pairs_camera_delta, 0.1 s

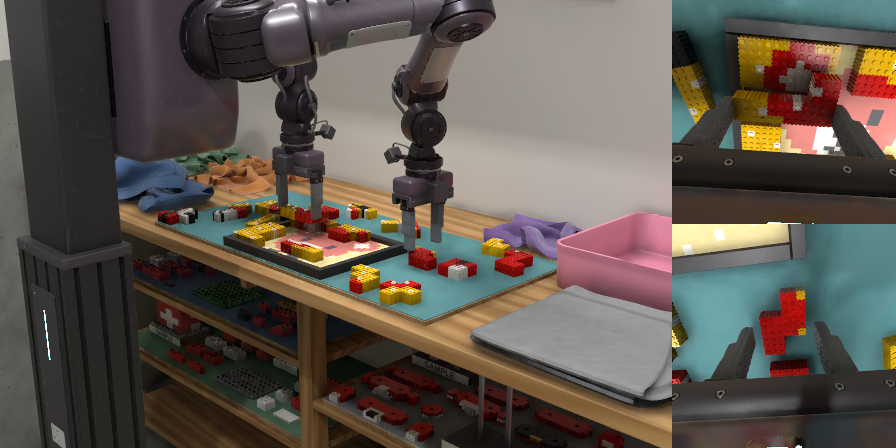R 158 28 1632, 2 96 27, 76 -19 62, 58. L -75 -33 1811, 2 96 28, 66 20 -72, 94. Base. Camera 538, -2 -96 -28

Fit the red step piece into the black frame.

R: position x=-1 y=+4 z=+1 | L: position x=+1 y=+3 z=+0 grip=-10 | base forward=+0 left=+0 turn_left=+0.0
